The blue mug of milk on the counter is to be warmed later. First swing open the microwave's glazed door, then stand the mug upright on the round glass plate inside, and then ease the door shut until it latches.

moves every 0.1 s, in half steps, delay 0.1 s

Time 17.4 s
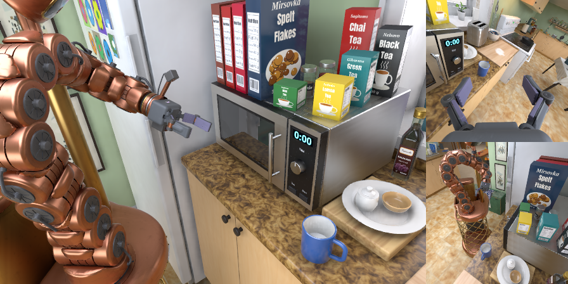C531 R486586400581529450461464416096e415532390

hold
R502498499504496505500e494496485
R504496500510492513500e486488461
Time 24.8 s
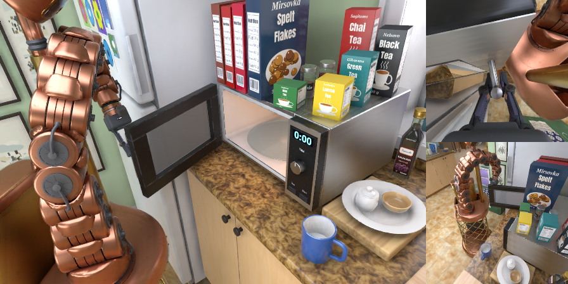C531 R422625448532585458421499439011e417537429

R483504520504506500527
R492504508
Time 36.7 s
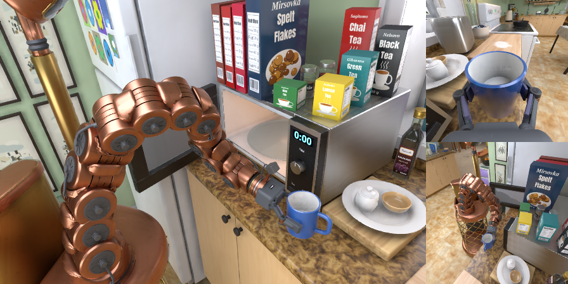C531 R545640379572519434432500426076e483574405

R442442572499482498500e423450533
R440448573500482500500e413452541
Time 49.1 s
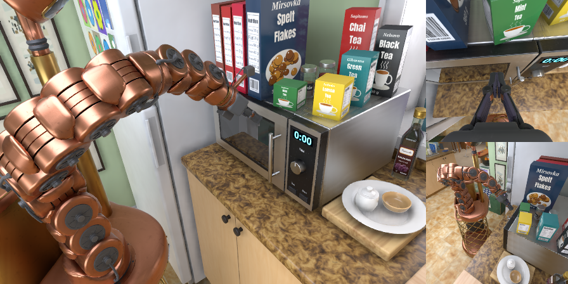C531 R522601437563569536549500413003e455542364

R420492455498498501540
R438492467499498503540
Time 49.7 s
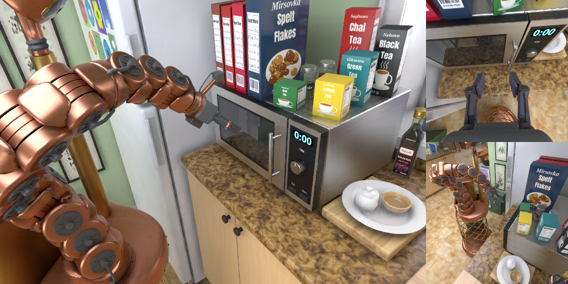C531 R503599427563569535549500413054e440542351

R498500501500500500533
hold
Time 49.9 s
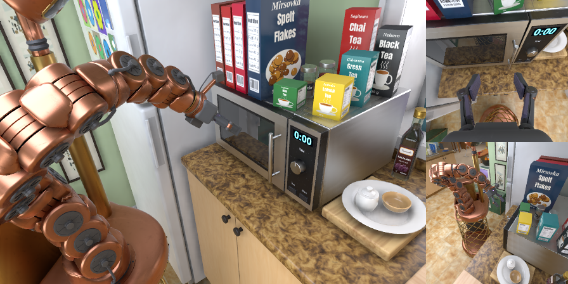C531 R503599427563569536549500413072e440542351

hold
hold
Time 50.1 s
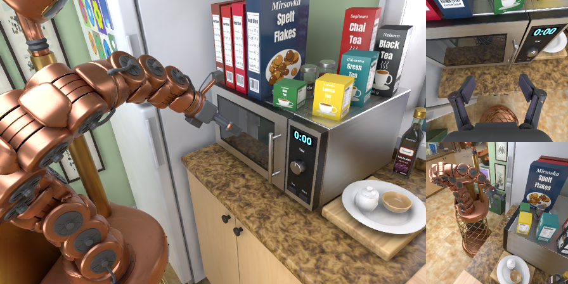C531 R503599427563569535549500413089e440542351

hold
hold
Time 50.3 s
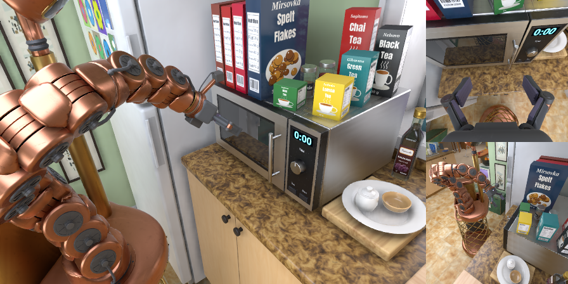C531 R503599427563569535549500413096e440542351

hold
hold
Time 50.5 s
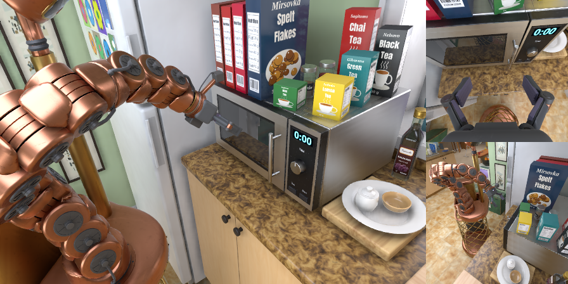C531 R503599427563569535549500413096e440542351

hold
hold
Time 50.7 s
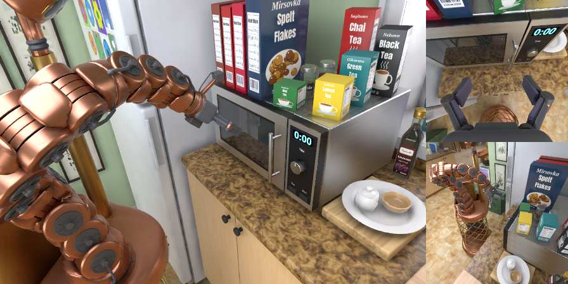C531 R503599427563569535549500413096e440542351

hold
hold
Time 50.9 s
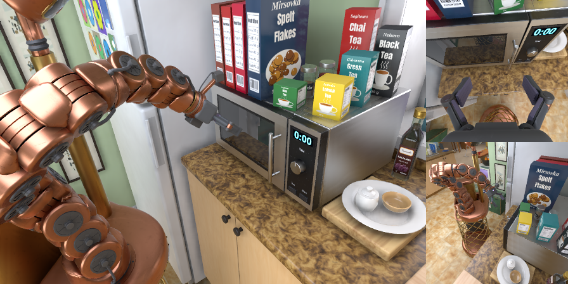C531 R503599427563569535549500413096e440542351

hold
hold
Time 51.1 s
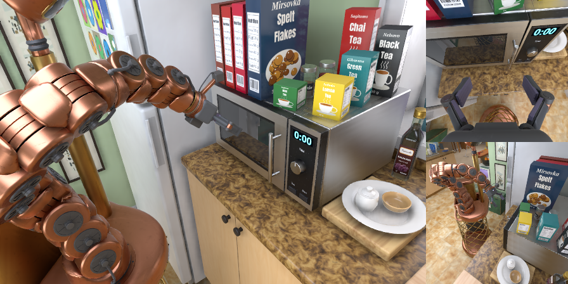C531 R503599427563569535549500413096e440542351

hold
hold
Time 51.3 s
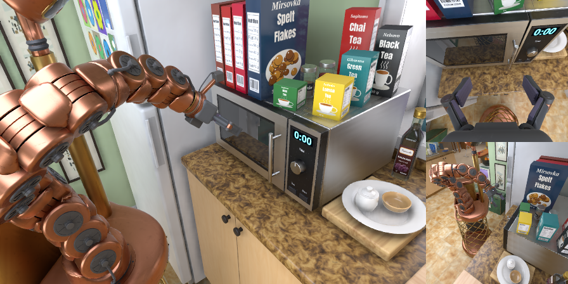C531 R503599427563569535549500413096e440542351

hold
hold
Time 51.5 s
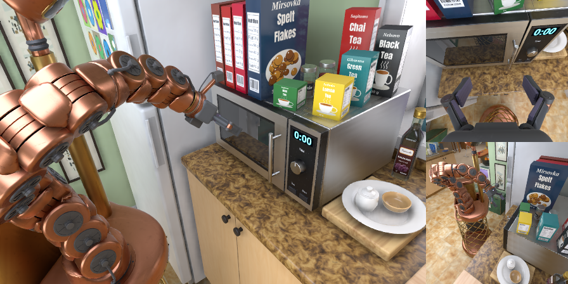C531 R503599427563569535549500413096e440542351

done
